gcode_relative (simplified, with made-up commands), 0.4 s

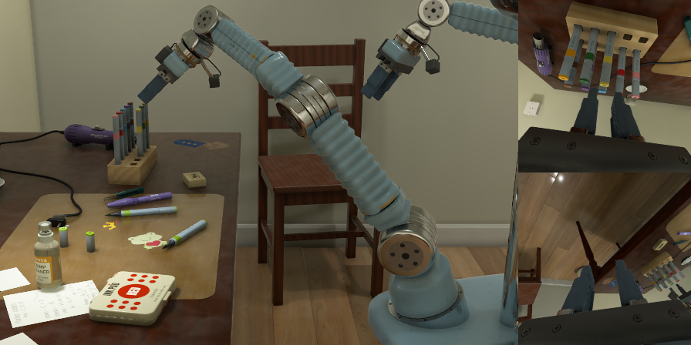R 314 184 200, 26 48 -84, -58 77 26, 34. L 467 671 188, 26 66 -71, -93 37 0, 23. Camera -1251 887 555, 92 -26 -31, -27 -96 0

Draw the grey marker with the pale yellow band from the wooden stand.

T2 G91 G1 X7.1 Y15.0 Z-30.5
